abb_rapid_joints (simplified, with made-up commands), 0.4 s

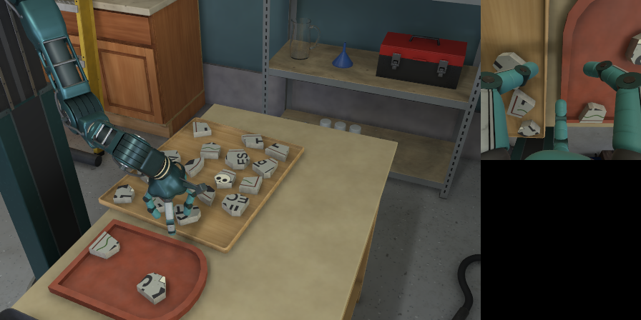R joints 25 26 77 40 -98 99, 515 -126 91, 0 -1 -100, -45 -89 1, 68, tips 0 -43 152, 37 21 153, -37 21 152. Torso joints 778. Base. Camera 1062 -829 899, -36 72 -59, 90 44 -2
MoveAbsJ [24.8,25.8,76.6,39.9,-98.0,99.0], v10, fine, tool0;
g_MoveTo 68.3;
Set_thumb [0.0,-42.6,152.3];
Set_index [36.9,21.3,152.8];
Set_middle [-36.5,21.1,152.4];
Set_torso [778.3];
Set_base [0.0,0.0,0.0];

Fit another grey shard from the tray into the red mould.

MoveAbsJ [15.0,23.4,76.3,40.3,-108.0,83.1], v300, fine, tool0;
g_MoveTo 68.7;
Set_thumb [0.0,-42.8,152.3];
Set_index [37.1,21.5,152.8];
Set_middle [-36.5,21.7,152.4];
